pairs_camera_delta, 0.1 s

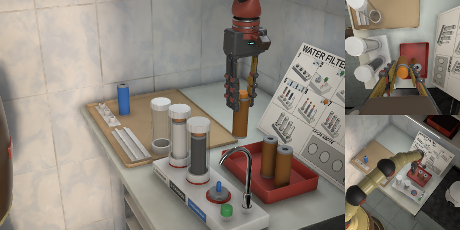R 171 -38 1151, 1 91 41, 91 -18 37, 36. Base. Camera 1471, -1 -91 -42

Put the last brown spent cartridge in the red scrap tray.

position x=+33 y=+9 z=+41 rotation rx=+0.5 ry=+0.1 rz=-0.4 grip=-36 | base forward=+0 left=+0 turn_left=+0.0
